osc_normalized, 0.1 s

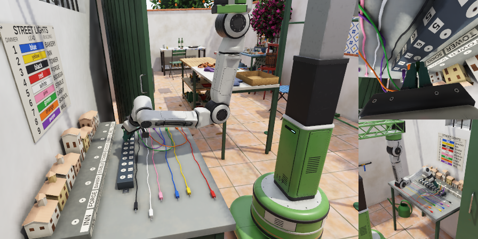R 809 -74 76, 43 -41 -81, 69 72 0, 11. Base. Camera 680 930 562, -12 -92 -38, -99 14 -3

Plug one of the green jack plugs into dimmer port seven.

[0.000, 0.000, 0.016, 0.000, 0.000, 0.000, 1.00, 0.000, 0.000, 0.000]
